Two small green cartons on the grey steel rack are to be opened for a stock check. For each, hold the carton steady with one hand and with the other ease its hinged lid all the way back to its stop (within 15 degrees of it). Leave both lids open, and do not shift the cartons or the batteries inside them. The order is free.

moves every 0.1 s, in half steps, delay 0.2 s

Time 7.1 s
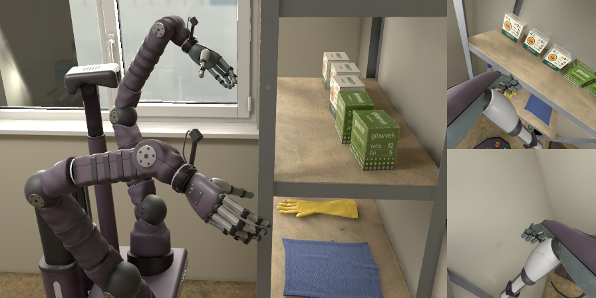C525 R513635471587547513517497401114t515476637i521609641m504609641r487610636l472611618e381650522 L490613643528555422421467448114t515524637i521391641m504391641r487390636l472389618e404653664

R500448498e500448500 L500448498e500450500
R500448498e500448500 L500448500e500448500
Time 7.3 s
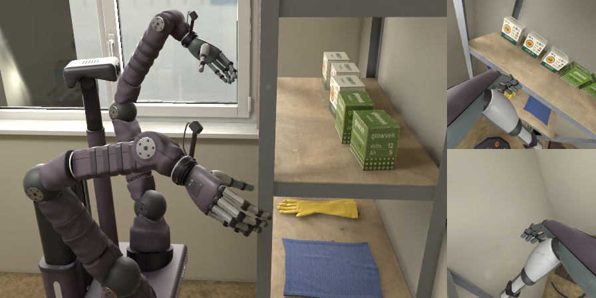C525 R513630471587547513517497401114t515476637i521609641m504609641r487610636l472611618e381645522 L490608643528555422421467448114t515524637i521391641m504391641r487390636l472389618e404648664

R500448498e500448500 L502446500e502448500
R500450500e500448500 L502448500e500448500
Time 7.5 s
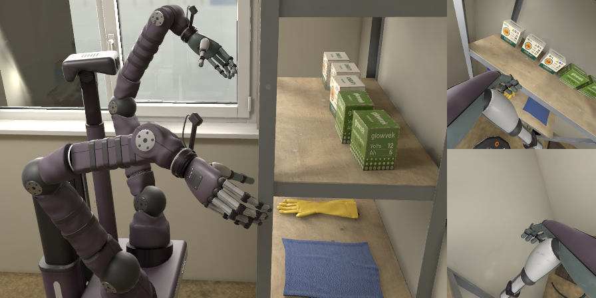C525 R513626471587547513517497401114t515476637i521609641m504609641r487610636l472611618e381641522 L490604643528555422421467448114t515524637i521391641m504391641r487390636l472389618e404644664

R500450500e500448500 L502450500e498450500
R500450500e500448500 L500450498e498450500
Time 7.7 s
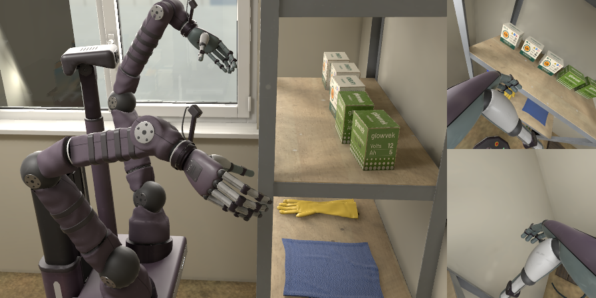C525 R513621471587547513517497401114t515476637i521609641m504609641r487610636l472611618e381636522 L490599643528555422421467448114t515524637i521391641m504391641r487390636l472389618e404639664

R502448500e500448500 L500448498e500450500
R502450498e500448500 L500448498e500450500
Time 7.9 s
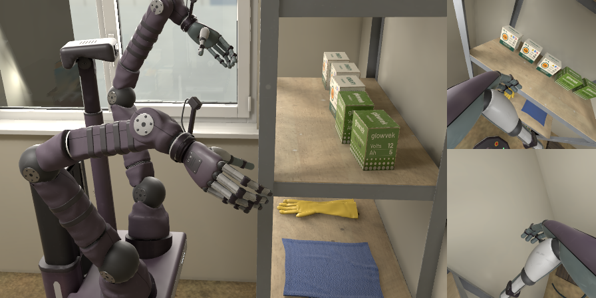C525 R513617471587547513517497401114t515476637i521609641m504609641r487610636l472611618e381632522 L490595643528555422421467448114t515524637i521391641m504391641r487390636l472389618e404635664

R502448498e500448500 L500448500e500448500
R500452498e498448502 L502452500e496450502
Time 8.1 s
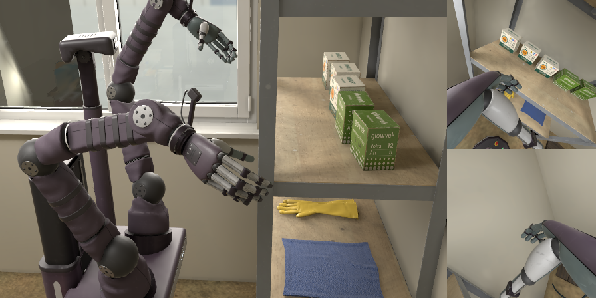C525 R513612471587547513517497401114t515476637i521609641m504609641r487610636l472611618e381627522 L490591643528555422421467448114t515524637i521391641m504391641r487390636l472389618e404631664

R500458500e496448504 L500458500e490452505
R500468500e496458504 L500468500e488462505
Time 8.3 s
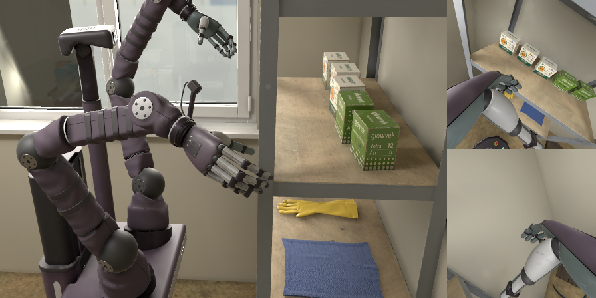C525 R513608471587547513517497401114t515476637i521609641m504609641r487610636l472611618e381623522 L490586643528555422421467448114t515524637i521391641m504391641r487390636l472389618e403626664

R500480500e498474502 L500480500e492476503
hold
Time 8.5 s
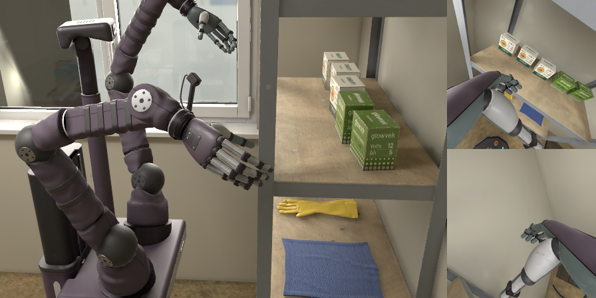C525 R513605471587547513517497401114t515476637i521609641m504609641r487610636l472611618e381619523 L490583643528555422421467448114t515524637i521391641m504391641r487390636l472389618e402622664

hold
hold
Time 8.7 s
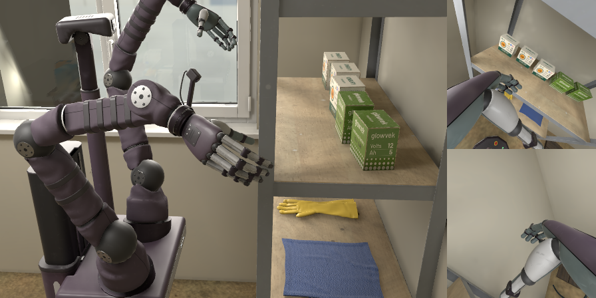C525 R513604471587547513517497401114t515476637i521609641m504609641r487610636l472611618e381617523 L490582643528555422421467448114t515524637i521391641m504391641r487390636l472389618e402621664

Rt503501501i500502500
Rt526518504i501513496m500508500r500502500
Rt560554496i503523491m500522498r499514498l498504498
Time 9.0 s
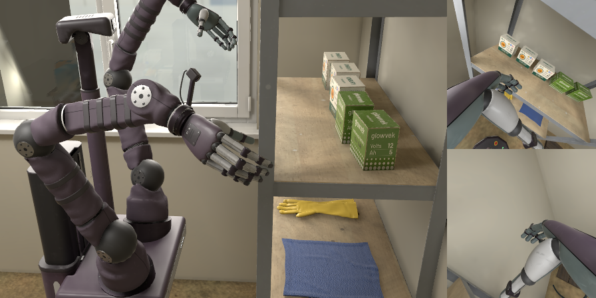C525 R513604471587547513517497401114t515476637i521609641m504609641r487610636l472611618e381617523 L490582643528555422421467448114t515524637i521391641m504391641r487390636l472389618e402621664

Rt568590474i504537479m500542491r497530491l495511493
Rt535609450i505535476m500548479r495540482l490519485
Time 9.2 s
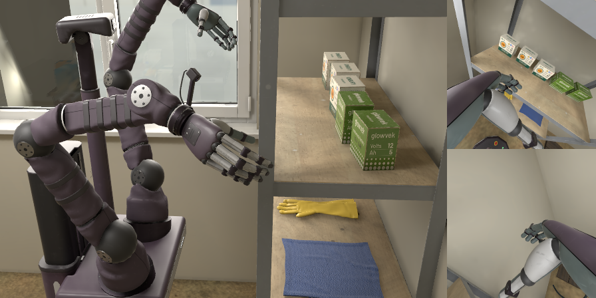C525 R513604471587547513517497401114t531485640i522617639m504614641r487611636l472611618e381617523 L490582643528555422421467448114t515524637i521391641m504391641r487390636l472389618e402621664

Rt488593450m500531484r496531482l489521481
Rt472555468i502511489m500514488r498517487l492512488
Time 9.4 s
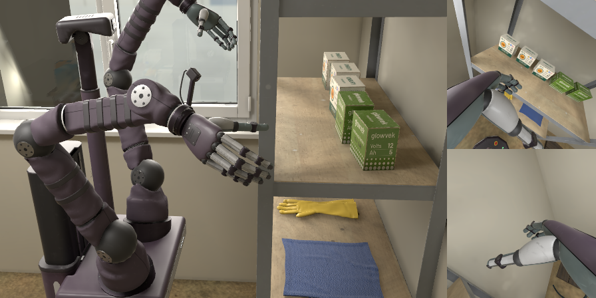C525 R513604471587547513517497401084t586544625i524641626m504644636r485633631l469618614e381617523 L490582643528555422421467448114t515524637i521391641m504391641r487390636l472389618e402621664

Rt479521489i501503496r499506494
Rt494499505i501494506m500479514r500495504l499500500
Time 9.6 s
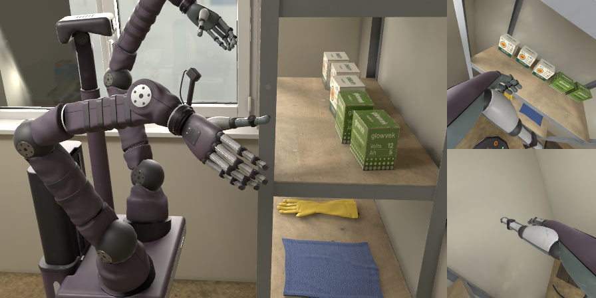C525 R513604471587547513517497401039t578607588i527656614m504665622r483654618l461631603e381617523 L490582643528555422421467448114t515524637i521391641m504391641r487390636l472389618e402621664

Rt493489514i502482517m501412522r503447525l501481512
Rt485481519i502466525m501371479r507386502l509429514
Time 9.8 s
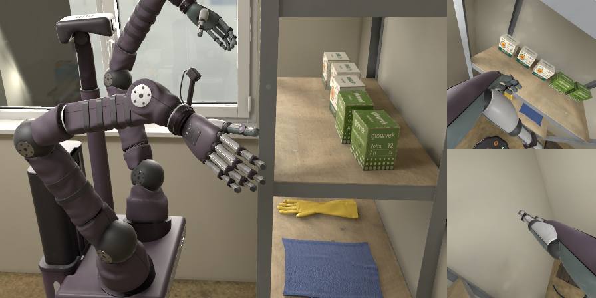C525 R513604471587547513517497401030t564617583i527658611m504665621r482657615l459631602e381617523 L490582643528555422421467448114t515524637i521391641m504391641r487390636l472389618e402621664

Rt473478515i502472519m502396433r508384452l517400477
Rt477486508m501453432r506431424l517425442
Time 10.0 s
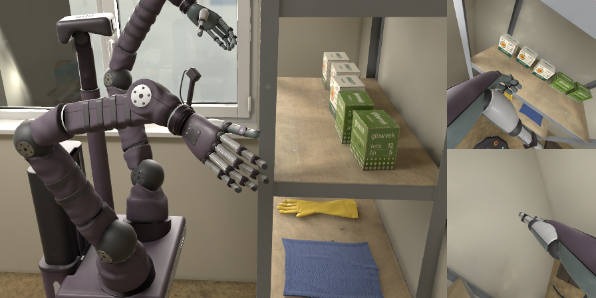C525 R513604471587547513517497401002t561609594i529646623m504607645r484625634l460620611e381617523 L490582643528555422421467448114t515524637i521391641m504391641r487390636l472389618e402621664

Rt486491502i500490505r502482449l509471442
Rt496497500m500500492r500500483l503500472
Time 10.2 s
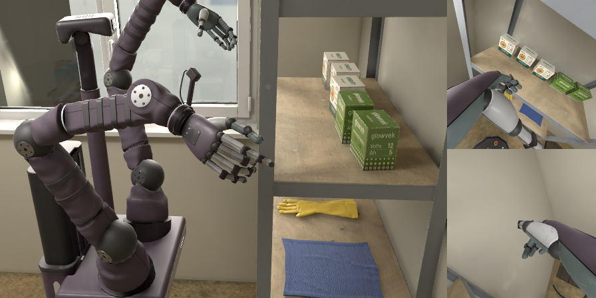C525 R513604471587547514517497401000t542596604i530625637m505531589r491532598l473540602e381617523 L490582643528555422421467448114t515524637i521391641m504391641r487390636l472389618e402621664

Rt500497502m500501493r500501493l501502493
Rt501498501l501500498 Li500499500
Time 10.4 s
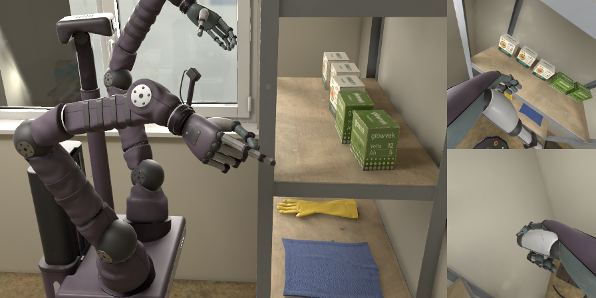C525 R513604471587547513517497401000t534591605i530620639m506530573r491528567l478530560e381617523 L490582643528555422421467448114t515524637i521391641m504391641r487390636l472389618e402621664

Rt500498500m500501496 Lt500505498i500494497m500497499r500499499
Rl500500499 Lt500513493i500487492m500489494r500493496l500496498
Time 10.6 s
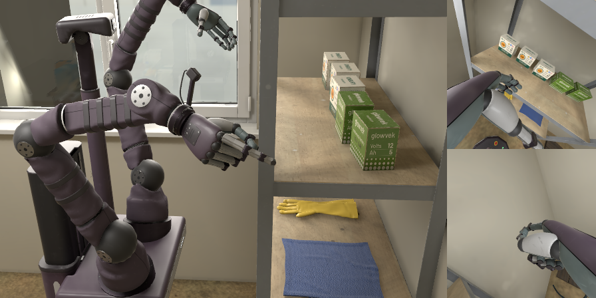C525 R513604471587547513517497401000t535590606i530617640m506531569r491529563l479531557e381617523 L490582643528555422421467448114t515524637i521391641m504391641r487390636l472389618e402621664

Lt500520486i500485489m500484489r500489493l499492495
Lt500517487i500485489m500484488r500480486l498482486
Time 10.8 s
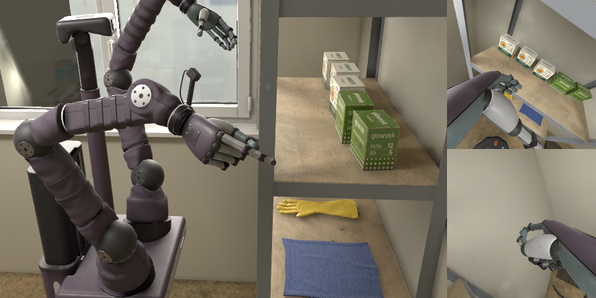C525 R513604471587547513517497401000t535589605i530617640m506531567r491529561l479530557e381617523 L490582643528555422421467448114t515527636i521387639m504389640r487389635l472389618e402621664

Lt500510491i500488490r500486489l498485488
Lt500504496i500492494m500491493l498486487
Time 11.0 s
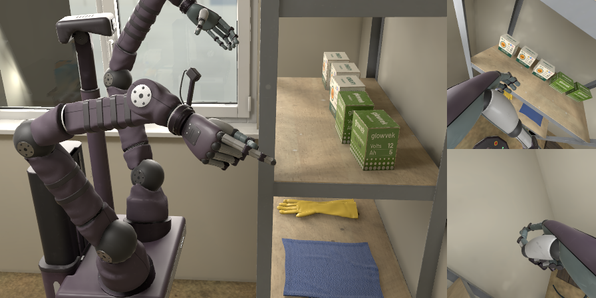C525 R513604471587547513517497401000t534589605i530617640m506531567r491529561l479531556e381617523 L490582643528555422421467448114t515541628i521377632m504378632r487381631l471384615e402621664

Lt500502497r500494496
Lr500496497
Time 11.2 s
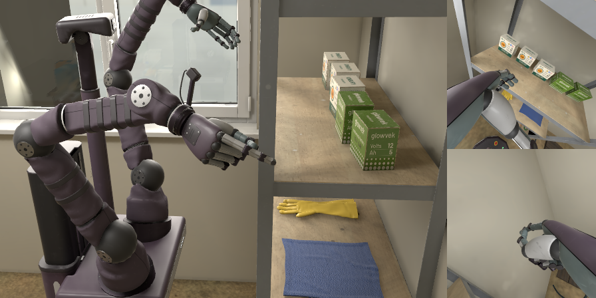C525 R513604471587547513517497401000t534589605i530617640m506531567r491529561l479531556e381617523 L490582643528555422421467448114t515546622i521369625m504371627r487370622l470375608e402621664

R496502506496496500500 L504502494504502498500t500496504i500505504m500505504r500504504l500502502
R486506523488490501500 L509510481513510491500t500495505m500505504r500505504
